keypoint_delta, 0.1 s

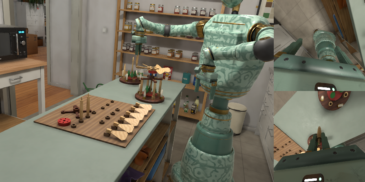R 30 238 1633, -1 100 0, 66 1 75, 15. L 387 344 1143, 1 100 0, -39 0 92, 110. Base. Camera 504, 3 30 95, 100 -10 0

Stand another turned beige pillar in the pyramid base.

R519510551504501501494501498 L500500500 B500500500
